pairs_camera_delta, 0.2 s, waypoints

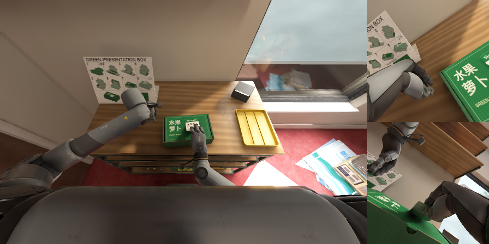R 50 40 645, -8 -48 88, -1 -88 -48, 0, tips 17 40 123, 24 52 125, 6 55 123, -13 49 121. L -161 -22 668, 10 70 71, 10 70 -71, 3, tips 17 -37 124, 24 -57 125, 6 -56 125, -13 -57 121. Base. Head 0 58. Camera 1489, 0 -53 -85

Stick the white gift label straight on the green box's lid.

R: position x=-5 y=-1 z=+1 rotation rx=+0.0 ry=+0.9 rz=+1.5 grip=+1 thumb thumb_x=+1 thumb_y=+7 thumb_z=-2 index index_x=+0 index_y=-6 index_z=-2 middle middle_x=+0 middle_y=-2 middle_z=-1 ring ring_x=+0 ring_y=+0 ring_z=+0 | L: position x=+0 y=+0 z=+0 grip=-1 thumb thumb_x=+0 thumb_y=+1 thumb_z=+0 index index_x=+0 index_y=+1 index_z=+0 middle middle_x=+0 middle_y=-1 middle_z=+0 ring ring_x=+0 ring_y=+0 ring_z=+0 | base forward=+0 left=+0 turn_left=+0.0 | head pan=+0.1 tilt=+0.0
